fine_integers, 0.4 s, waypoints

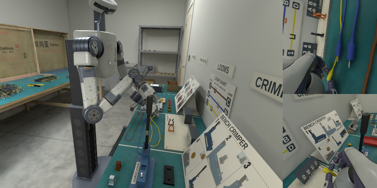R 464 -152 1032, 67 18 -72, 25 -97 0, 1, tips 18 35 106, 18 56 108, 6 46 62, -10 43 55, -22 42 50. L 423 136 803, 36 47 -81, -84 54 -7, 7, tips 18 -32 106, 18 -63 107, 6 -44 73, -10 -40 65, -21 -40 58. Base. Camera 476 -953 1333, -15 94 -31, 99 17 4
46383,-15172,103181,-28046,-3647,-11348,58,1838,3522,10612,1845,5599,10840,646,4560,6196,-1002,4314,5523,-2215,4167,5014,42324,13592,80259,-12410,22165,3227,672,1751,-3173,10586,1775,-6306,10736,635,-4385,7320,-965,-4017,6485,-2127,-3963,5848,0,0,0

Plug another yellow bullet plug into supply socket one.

46383,-15163,103171,-28048,-3653,-11345,0,1989,4261,10296,1980,4805,10343,647,4563,6188,-1011,4328,5487,-2182,4169,5021,42179,13679,80033,-12389,22301,3497,611,1751,-3074,10586,1823,-6024,10781,635,-4385,7420,-965,-4017,6585,-2140,-3964,5946,8,-18,3
